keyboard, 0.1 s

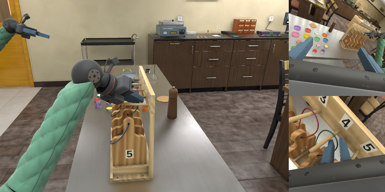R -20 308 721, 67 57 47, 74 -53 -42, 14. L -602 174 1368, 94 20 -28, -22 -29 -93, 110. Camera 583, 0 38 93, 100 -1 0

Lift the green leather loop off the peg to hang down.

-
